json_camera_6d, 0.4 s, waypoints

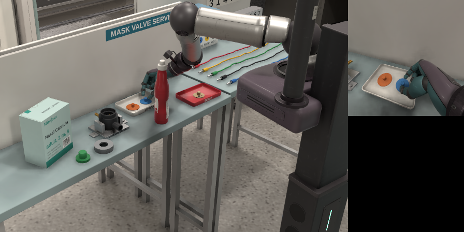R -105 -85 1865, -41 91 6, -72 -36 59, 12, tips 15 28 124, 15 66 126, 6 43 74, -10 40 66, -21 39 59. Base. Camera 1784, 3 -87 -50
{"arm": {"position": [-0.105, -0.085, 1.865], "rotation": [-0.562, -0.203, -0.802, -0.717, -0.363, 0.595], "gripper": 0.012, "thumb": [0.015, 0.028, 0.124], "index": [0.015, 0.066, 0.126], "middle": [0.006, 0.043, 0.074], "ring": [-0.010, 0.040, 0.066], "little": [-0.021, 0.039, 0.059]}, "base": [0.000, 0.000, 0.000]}

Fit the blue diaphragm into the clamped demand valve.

{"arm": {"position": [-0.109, -0.073, 1.867], "rotation": [-0.562, -0.201, -0.802, -0.718, -0.363, 0.594], "gripper": 0.011, "thumb": [0.015, 0.027, 0.124], "index": [0.015, 0.066, 0.126], "middle": [0.006, 0.043, 0.074], "ring": [-0.010, 0.040, 0.066], "little": [-0.021, 0.040, 0.059]}, "base": [0.000, 0.000, 0.000]}
